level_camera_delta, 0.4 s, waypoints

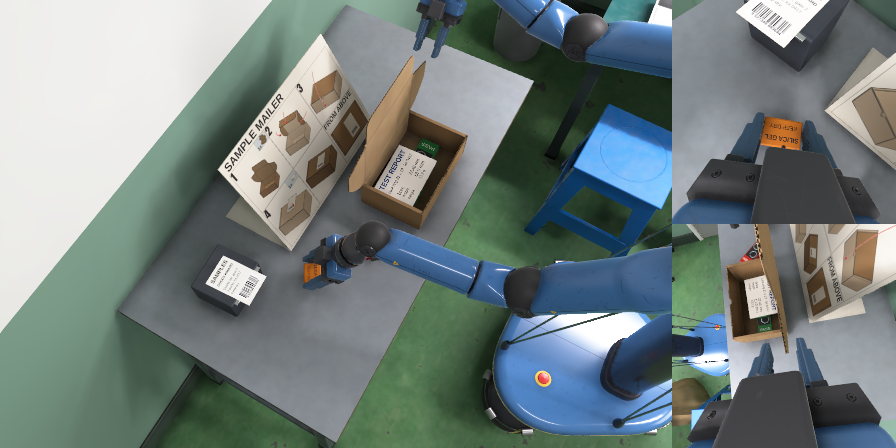R 175 1132 993, -29 82 -50, -87 0 50, 35. L -102 1335 520, -63 78 -2, -3 0 100, 55. Base. Camera 2180, -3 90 43, 100 3 0

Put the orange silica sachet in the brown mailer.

R500499501 L500474500500501498497 B500500500
